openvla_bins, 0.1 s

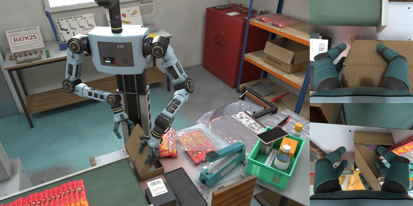R -173 185 1543, 31 95 4, 88 -30 38, 70, tips 19 -43 131, 19 43 131, -19 43 130, -19 -43 131. L -48 282 1352, -40 86 31, -41 -47 78, 67, tips 18 42 131, 19 -41 131, -19 -44 131, -19 41 131. Base. Camera 1114, -5 -83 -56

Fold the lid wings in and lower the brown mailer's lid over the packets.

128 128 127 128 128 128 159 128 128 128 128 128 128 128 128 128 128 128 128 128 128 128 128 128 128 153 128 128 128 128 128 128 128 128 128 128 128 128 128 128 128
